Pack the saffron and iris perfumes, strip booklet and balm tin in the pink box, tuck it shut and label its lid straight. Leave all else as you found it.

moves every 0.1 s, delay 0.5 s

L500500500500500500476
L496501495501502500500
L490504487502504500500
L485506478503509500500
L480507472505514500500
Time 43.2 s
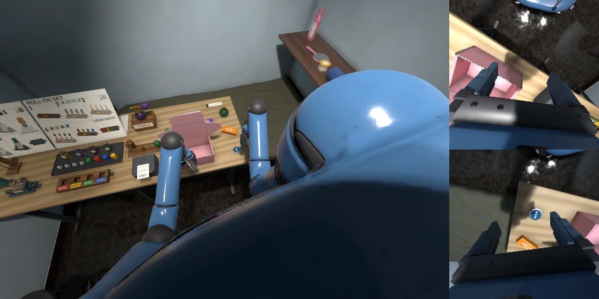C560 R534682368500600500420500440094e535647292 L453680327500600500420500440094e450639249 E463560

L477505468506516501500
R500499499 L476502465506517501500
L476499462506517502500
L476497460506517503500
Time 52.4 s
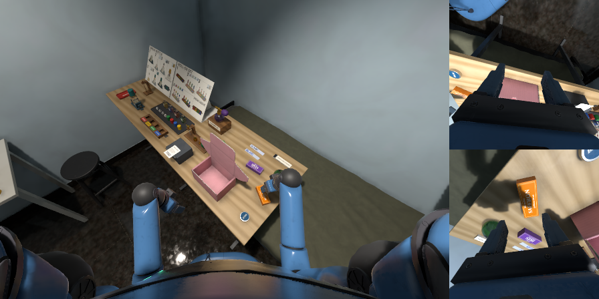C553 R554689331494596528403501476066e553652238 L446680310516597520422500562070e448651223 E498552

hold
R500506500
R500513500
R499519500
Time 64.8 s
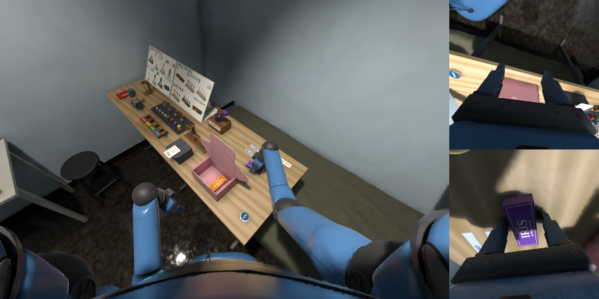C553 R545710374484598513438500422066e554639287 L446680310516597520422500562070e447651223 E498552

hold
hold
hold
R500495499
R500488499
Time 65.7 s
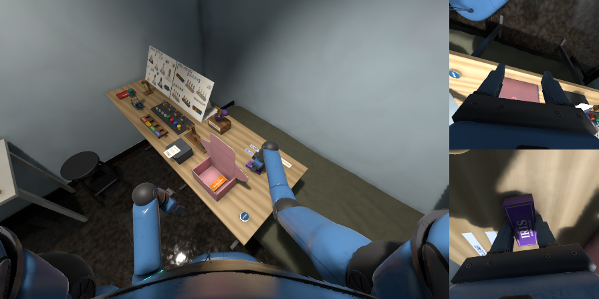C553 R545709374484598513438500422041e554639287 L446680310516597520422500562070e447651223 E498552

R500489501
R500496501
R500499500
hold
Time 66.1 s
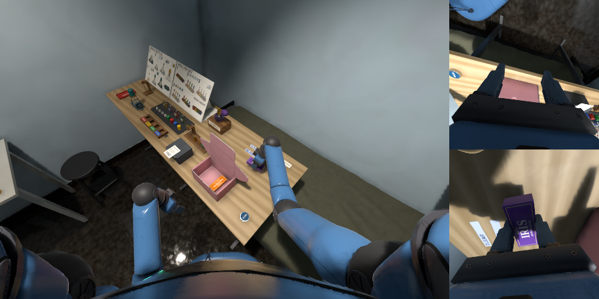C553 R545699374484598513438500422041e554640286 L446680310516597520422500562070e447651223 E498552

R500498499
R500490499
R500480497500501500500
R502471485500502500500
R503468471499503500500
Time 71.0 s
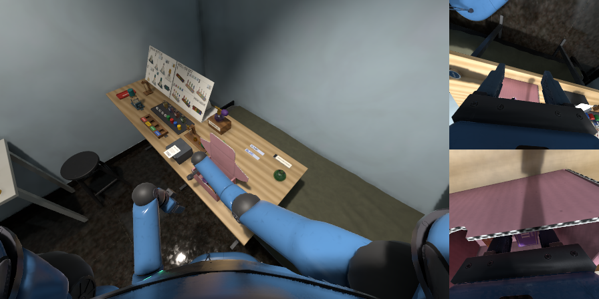C553 R481709359515598515431500572051e518630288 L446680310516597520422500562070e448651223 E498552

R501486500
R500475500
R500464500
R500454500
R503451497500499500504
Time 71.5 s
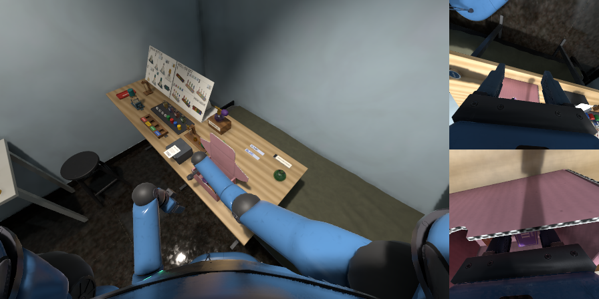C553 R481708359515598515430500572050e518630288 L446680310516597520422500562070e448651223 E498552

R514463484499494500500
R527479471499488500500
R532491467499484501500
R532497467499482501500
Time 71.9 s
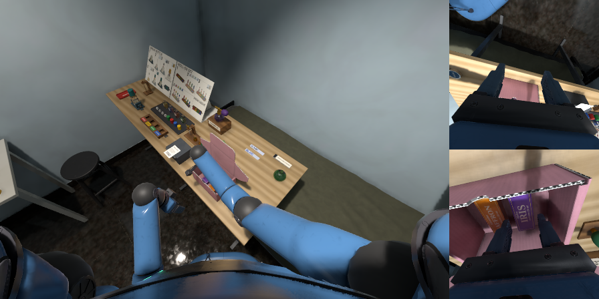C553 R481695359515598515430499572050e520633286 L446680310516597520422500562070e448651223 E498552

R533501467499482501500
R534503468499482501500
R536504468499481501500
R539505469500481501500
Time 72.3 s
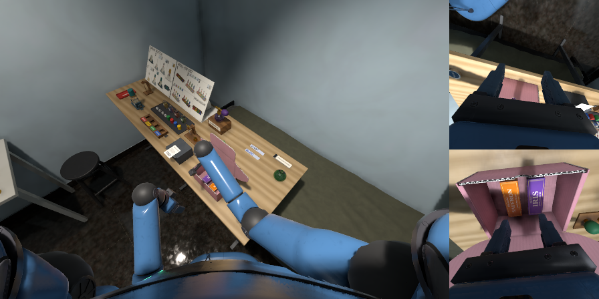C553 R489681350512598516422499562054e526639279 L446681309516597520422500562070e448651223 E498552

R543505471501482501500
R546504474501482500500
R548502483501482500500
R550500492501482500500
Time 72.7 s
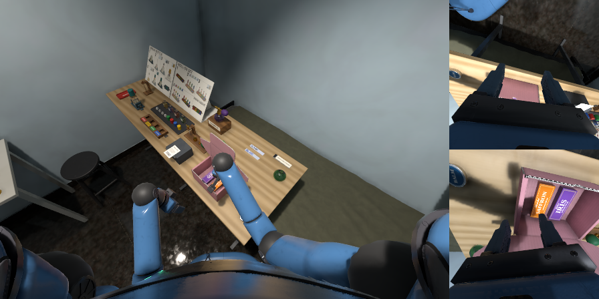C553 R503681336504598518408497538054e539648263 L446680310516597520422500562070e448651223 E498552

R549499506502483500500
R547497519502484500500
R544495529502484500500
R540494535503484500500
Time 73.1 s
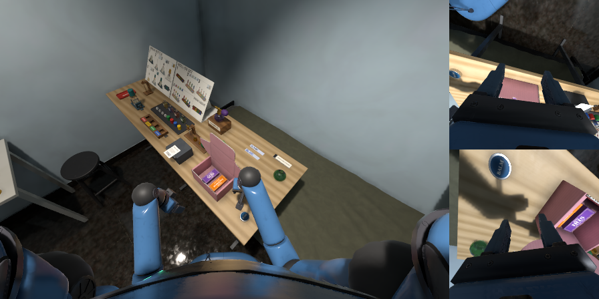C553 R523683324497598519401495510054e551652245 L446680310516597520422500562070e447651224 E498552

R538496539503484500500
R538499540503484500500
R537501541504485500500
R535503541504485500500
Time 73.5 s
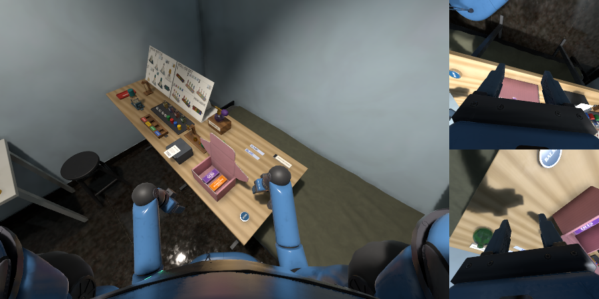C553 R544682328490597521402494483054e553652240 L446680310516597520422500562070e448651224 E498552

R534503541504485499500
R534504542504486499500
R534505542504488500500
R535506542504489500500
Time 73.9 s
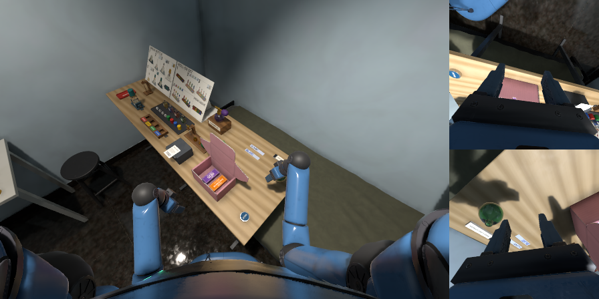C553 R562681344484596522409494459054e556651255 L446680310516597520422500562070e448651223 E498552

R534509541503492499500
R532513539502495499500
R524521529502497500500
R514526517
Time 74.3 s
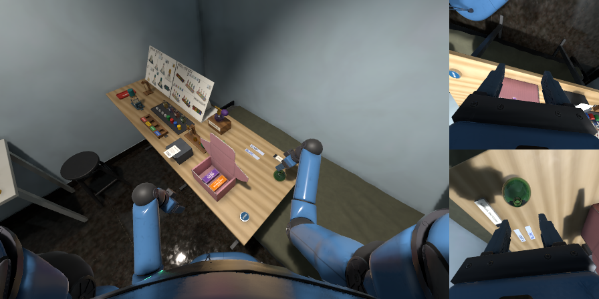C553 R577683363479595523421497439054e564646273 L446680310516597520422500562070e448651223 E498552

R506523508
R501515503
R499507500
R499502500500500499500
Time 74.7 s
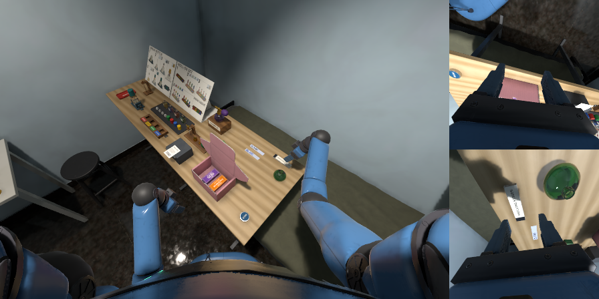C553 R592688380476594524428499430054e574635290 L446680309516597520422500562070e447651223 E498552

R499500500
hold
R500501500
R500506499
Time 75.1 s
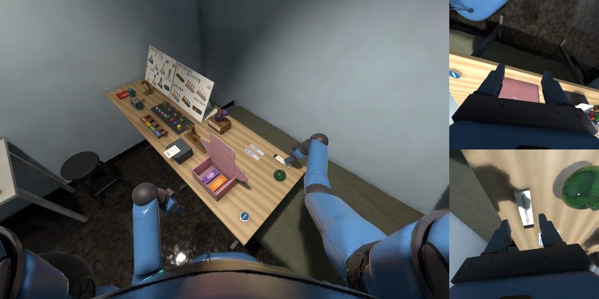C553 R594697383475594525428499430054e577629296 L446680309516597520422500562070e447651223 E498552

R499512499
R499518498500501500500
R499521498
R499519498
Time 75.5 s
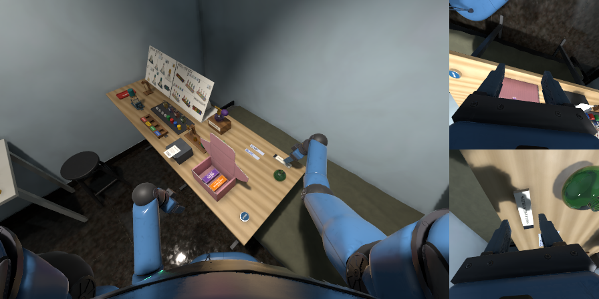C553 R594698382476594524428500430054e577630296 L446680310516597520422500562070e447651223 E498552

R499513500
R500508500
R500505500
hold
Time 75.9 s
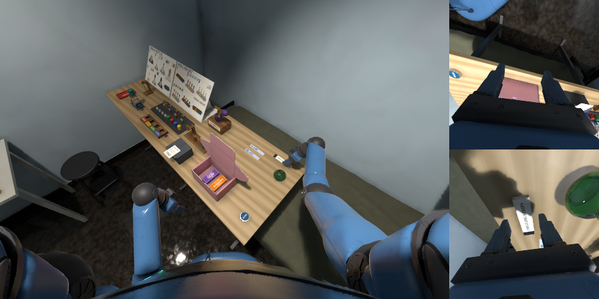C553 R594704382476594524428500431054e577629296 L446680310516597520422500562070e448651223 E498552

R500501500500500500464
hold
hold
hold
